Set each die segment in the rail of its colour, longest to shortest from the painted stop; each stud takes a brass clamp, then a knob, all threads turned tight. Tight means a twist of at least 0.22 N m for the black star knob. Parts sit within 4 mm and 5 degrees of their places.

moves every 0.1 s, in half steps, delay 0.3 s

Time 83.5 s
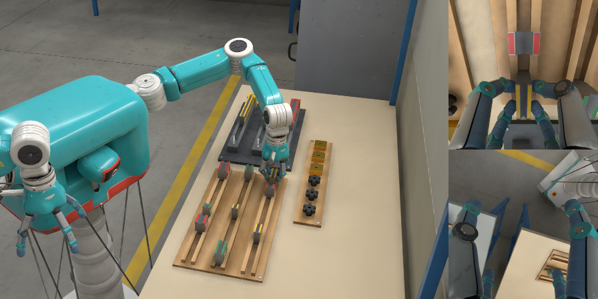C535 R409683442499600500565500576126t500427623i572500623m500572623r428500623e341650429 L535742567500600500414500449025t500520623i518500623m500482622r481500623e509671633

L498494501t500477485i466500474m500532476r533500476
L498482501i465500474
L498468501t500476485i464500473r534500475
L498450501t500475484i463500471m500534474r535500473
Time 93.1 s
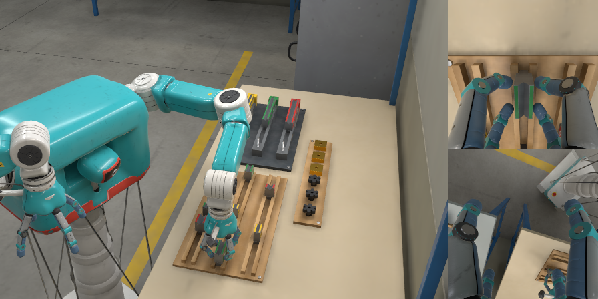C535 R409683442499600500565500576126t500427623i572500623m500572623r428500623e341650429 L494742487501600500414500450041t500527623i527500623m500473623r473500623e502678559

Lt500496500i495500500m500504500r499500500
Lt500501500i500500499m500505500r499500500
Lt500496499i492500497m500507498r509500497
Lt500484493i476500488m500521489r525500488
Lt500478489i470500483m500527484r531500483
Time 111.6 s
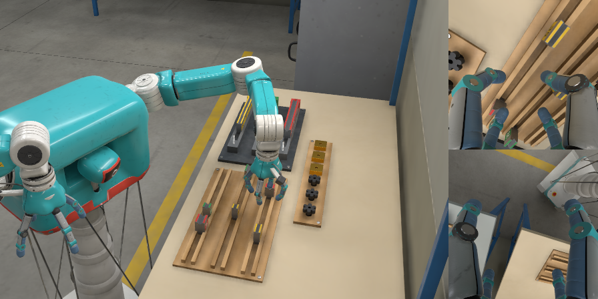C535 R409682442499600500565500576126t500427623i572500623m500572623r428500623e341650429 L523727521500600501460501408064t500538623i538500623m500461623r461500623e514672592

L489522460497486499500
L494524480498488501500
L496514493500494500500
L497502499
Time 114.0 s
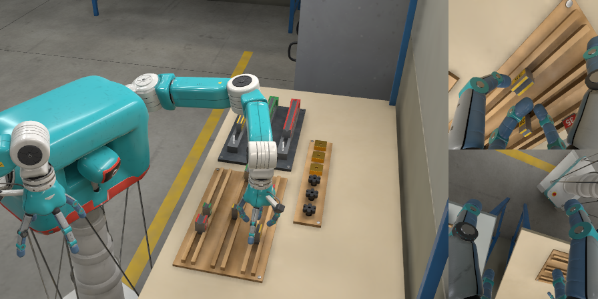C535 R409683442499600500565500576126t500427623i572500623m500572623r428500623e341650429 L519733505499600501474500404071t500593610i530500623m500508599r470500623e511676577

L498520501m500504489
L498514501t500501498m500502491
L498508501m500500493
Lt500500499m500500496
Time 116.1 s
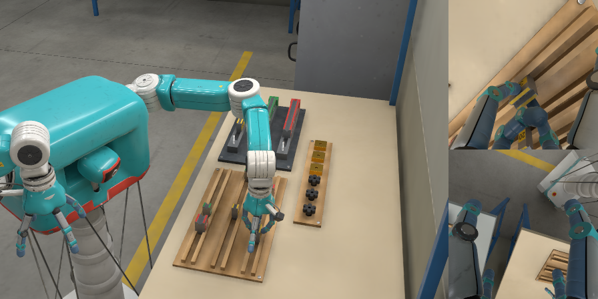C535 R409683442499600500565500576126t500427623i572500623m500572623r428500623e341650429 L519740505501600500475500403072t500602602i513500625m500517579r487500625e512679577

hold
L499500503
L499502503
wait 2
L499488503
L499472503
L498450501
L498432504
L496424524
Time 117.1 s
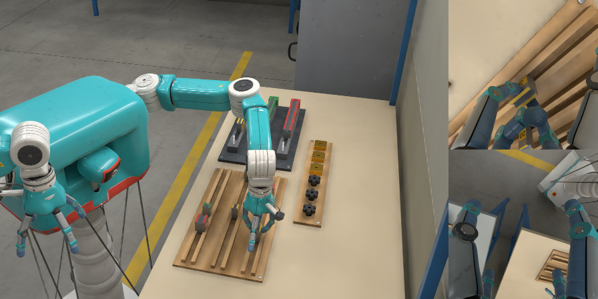C535 R409683442499600500565500576126t500427623i572500623m500572623r428500623e341650429 L519738505501600500475500403072t500602602i513500625m500517579r486500626e512678577

L493430552
L491452579
L489476597
L489490605e507486604
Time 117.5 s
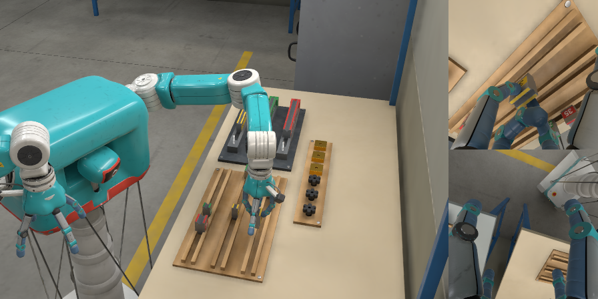C535 R409683442499600500565500576126t500427623i572500623m500572623r428500623e341650429 L519724511501600500475500403072t500602602i513500625m500517579r486500626e512671583

L490494606e500488604
L490498606501500502500e492490602
L489498605
L489496605
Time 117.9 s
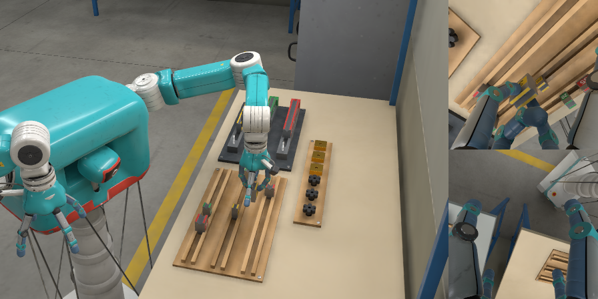C535 R409682442499600500565500576126t500427623i572500623m500572623r428500623e341650429 L517721533501600499475500403072t500602602i513500625m500517579r486500626e514667606

L489496605
L489496605
L489496605
L489496605
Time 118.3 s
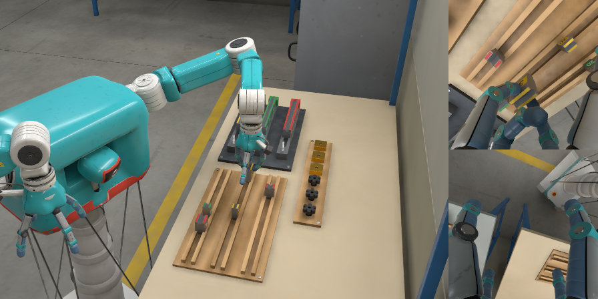C535 R409682442499600500565500576126t500427623i572500623m500572623r428500623e341650429 L514722556500600500475500403072t500602602i513500625m500517579r486500626e509666629

L490496606
L489498605
L489496605
L489496605
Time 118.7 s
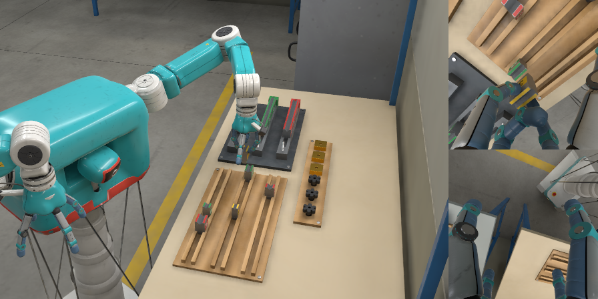C535 R409682442499600500565500576126t500427623i572500623m500572623r428500623e341650429 L512722580500600500475500403072t500602602i513500625m500517579r486500626e496665650

L490498604
L490498604e407500555
L490496604e407504548
L491500601e411504536
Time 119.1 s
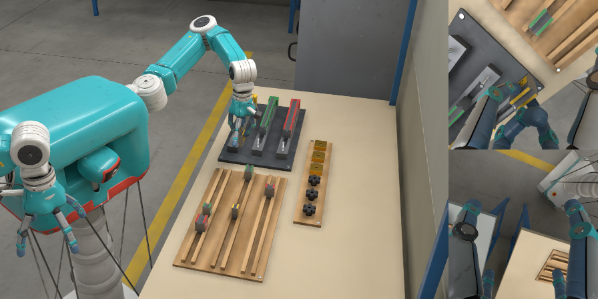C535 R409682442499600500565500576126t500427623i572500623m500572623r428500623e341650429 L510722603500600500475500403072t500602602i513500625m500517579r486500626e476663667

L490508592e421504525
L492526562
L497540533
L500538512
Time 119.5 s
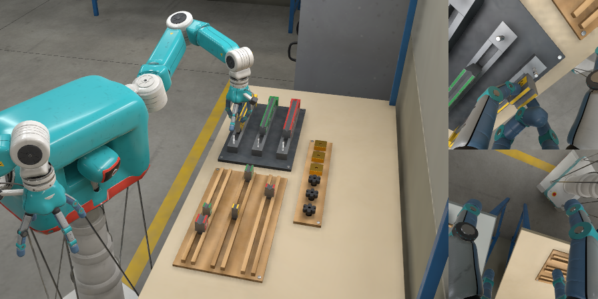C535 R409683442499600500565500576126t500427623i572500623m500572623r428500623e341650429 L508723624500600499475499403072t500602602i513500625m500517579r486500626e456664675

L499526503
L498510501
L498500501
hold
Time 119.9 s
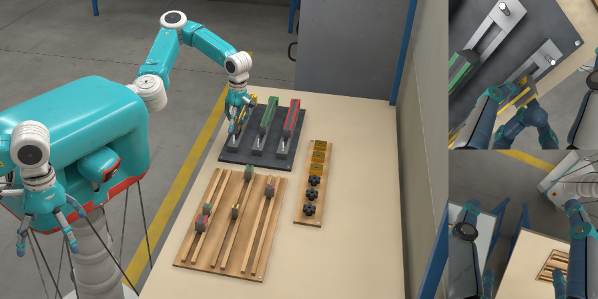C535 R409682442499600500565500576126t500427623i572500623m500572623r428500623e341650429 L508731629499600500475500403072t500602602i513500625m500517579r486500626e454663675

hold
hold
hold
L501496497
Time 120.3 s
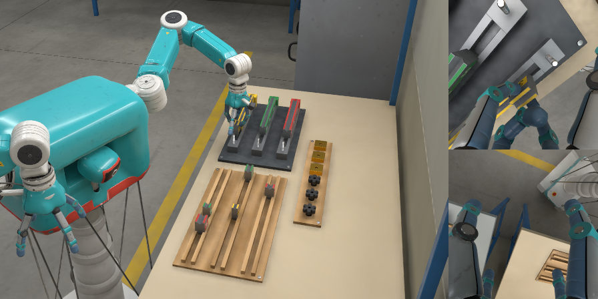C535 R409682442499600500565500576126t500427623i572500623m500572623r428500623e341650429 L508732629499600500475500403072t500602602i513500625m500517579r486500626e454663675

hold
L500496500
hold
hold
hold
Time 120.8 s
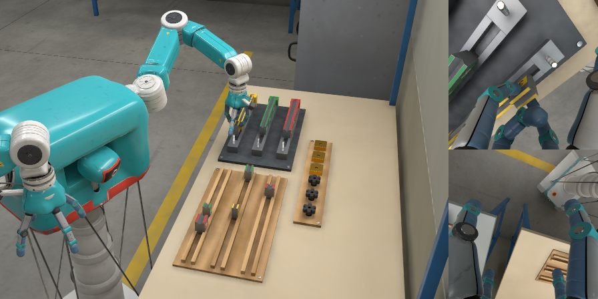C535 R409682442499600500565500576126t500427623i572500623m500572623r428500623e341650429 L508732628499600500475500403072t500602602i513500625m500517579r486500626e455663675

L502498503500500504500
L504502507503500508500
L504504507
L501506502
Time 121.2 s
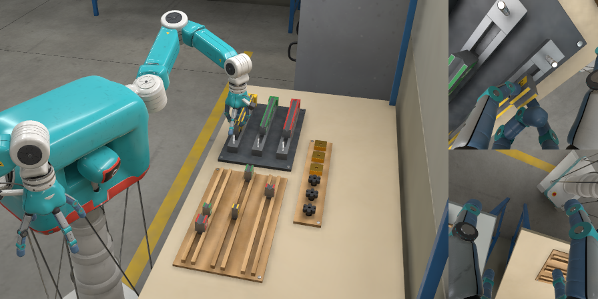C535 R409682442499600500565500576126t500427623i572500623m500572623r428500623e341650429 L508732629499600500475500403072t500602602i513500625m500517579r486500626e455663675

L498506501
L498506501
L498506501
L498506501
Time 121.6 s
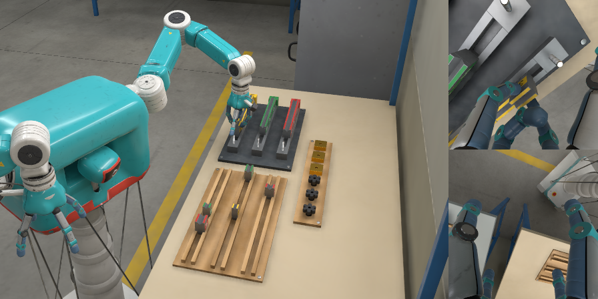C535 R409682442499600500565500576126t500427623i572500623m500572623r428500623e341650429 L508733629496600501475500403072t500602602i513500625m500517579r486500626e457663675

L499504503
L500502504
hold
hold
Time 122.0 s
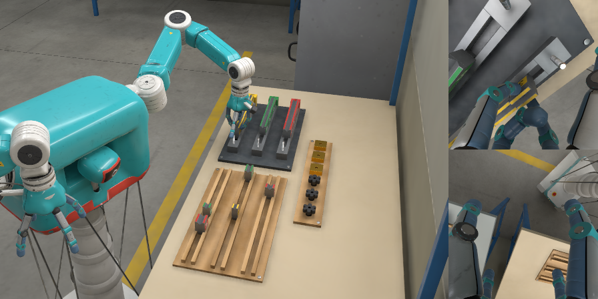C535 R409682442499600500565500576126t500427623i572500623m500572623r428500623e341650429 L508736630496600501475500403072t500602602i513500625m500517579r486500626e457663675

Li499500499r501500499
Li507500500r493500500
hold
Li507500499r493500499
Li507500499r493500499
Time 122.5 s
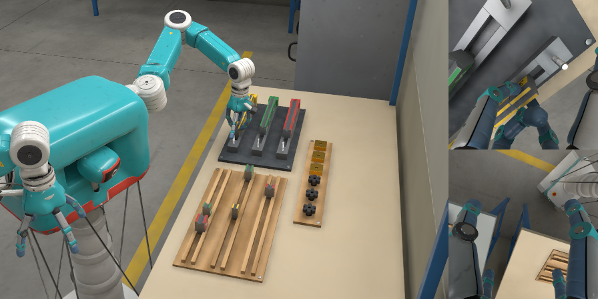C535 R409682442499600500565500576126t500427623i572500623m500572623r428500623e341650429 L508736630496600501475500403072t500602602i514500625m500517579r485500626e457663674

Li507500499r493500499
L500500500i508500500r493500499
Li507500500r494500499
hold
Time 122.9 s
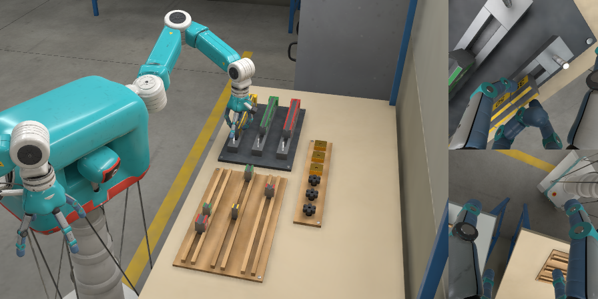C535 R409682442499600500565500576126t500427623i572500623m500572623r428500623e341650429 L509736630496600501475500403072t500602602i521500624m500517579r478500625e457663674

Li503500499
hold
hold
L498480501
